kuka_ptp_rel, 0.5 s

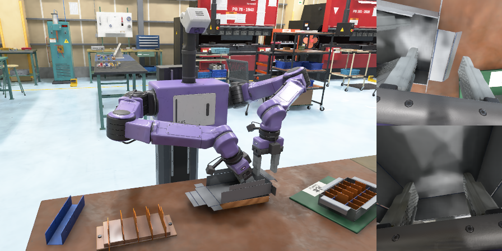R joints 91 26 85 93 -57 -67 -9, 499 55 49, 0 51 -86, -100 0 0, 68. L joints 119 33 62 99 -40 -92 85, 497 122 91, 0 0 -100, 0 100 0, 62. Torso joints 636. Base. Camera 1256 -461 560, -89 34 -32, 35 94 2

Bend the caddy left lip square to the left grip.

R: PTP_REL {A1 0.06, A2 -0.04, A3 0.02, A4 -0.07, A5 0.10, A6 -0.07, A7 -0.01}
R: GRIP(68.0)
L: PTP_REL {A1 -2.75, A2 -0.62, A3 -0.40, A4 0.36, A5 -3.77, A6 1.42, A7 0.96}
L: GRIP(64.8)
